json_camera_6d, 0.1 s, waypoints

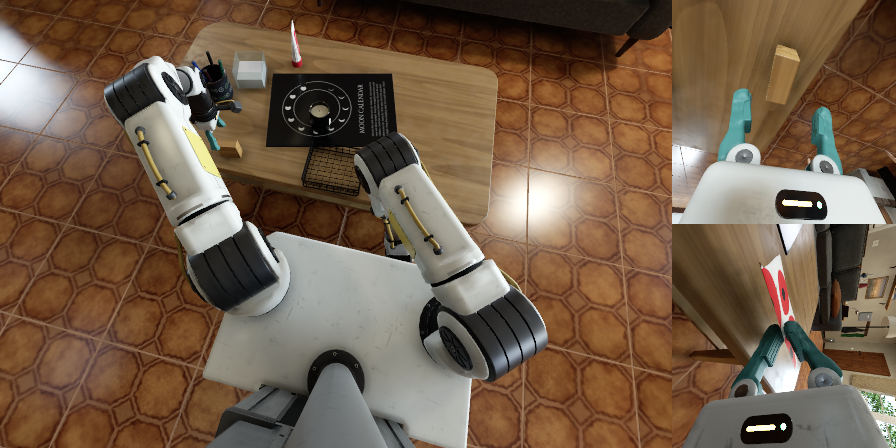R 205 -76 875, 23 -73 65, 9 -65 -76, 1. L -350 -264 897, 0 37 93, -6 93 -37, 68. Camera 847, 0 -36 -93
{"right": {"position": [0.205, -0.076, 0.875], "rotation": [-0.970, -0.229, 0.087, 0.086, -0.649, -0.756], "gripper": 0.001}, "left": {"position": [-0.350, -0.264, 0.897], "rotation": [0.998, 0.059, -0.021, -0.063, 0.929, -0.365], "gripper": 0.068}}

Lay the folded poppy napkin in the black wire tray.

{"right": {"position": [0.205, -0.091, 0.870], "rotation": [-0.969, -0.232, 0.082, 0.092, -0.654, -0.751], "gripper": 0.000}, "left": {"position": [-0.350, -0.264, 0.897], "rotation": [0.999, 0.049, -0.020, -0.053, 0.931, -0.361], "gripper": 0.069}}
